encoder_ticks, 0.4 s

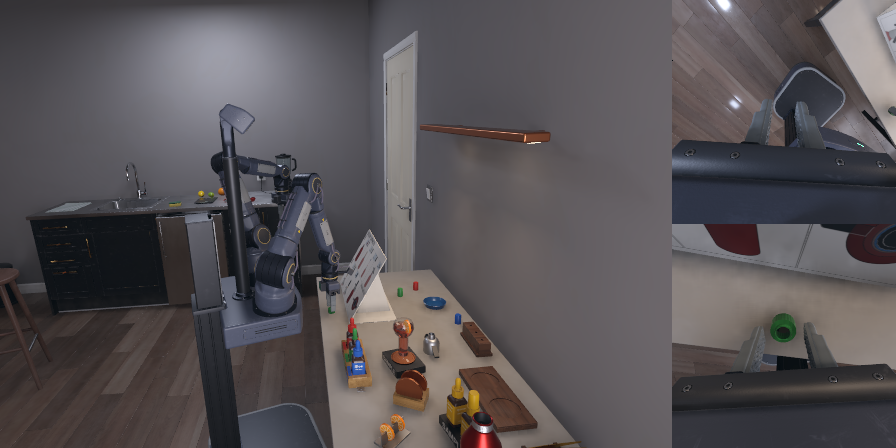R joints -53 58 -24 120 15 17 24, 320 -11 31, 0 0 -100, -3 -100 0, 43. L joints 33 -17 1 111 -17 75 0, 241 411 328, 1 0 -100, 50 -87 1, 25. Torso joints 576. Base. Camera -182 -1501 808, 33 91 -26, 94 -35 -4
1448,2711,1775,3413,2223,2247,2321,43,2427,1851,2056,3313,1857,2906,2046,25,576,0,0,2048

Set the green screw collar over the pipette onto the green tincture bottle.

1468,2739,1790,3405,2227,2220,2316,43,2427,1851,2056,3313,1857,2906,2047,25,576,0,0,2048
